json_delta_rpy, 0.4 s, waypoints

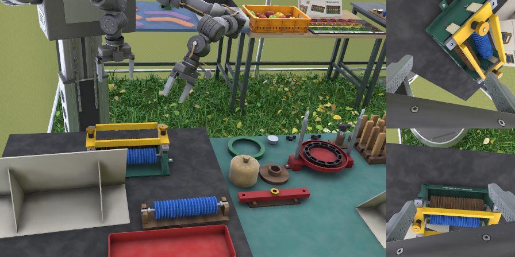R 316 23 282, 0 0 -100, 0 100 0, 110. L 448 208 229, 13 -51 -85, 33 -78 53, 110. Base. Camera 1657 -413 957, -72 43 -54, 47 88 7

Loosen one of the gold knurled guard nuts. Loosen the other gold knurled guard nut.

{"right": {"position": {"x": 2.6, "y": -2.3, "z": -1.0}, "rotation": {"roll": 0.0, "pitch": 0.0, "yaw": -3.5}}, "left": {"position": {"x": 15.2, "y": -41.9, "z": 32.6}, "rotation": {"roll": 9.0, "pitch": -11.7, "yaw": -23.9}}}
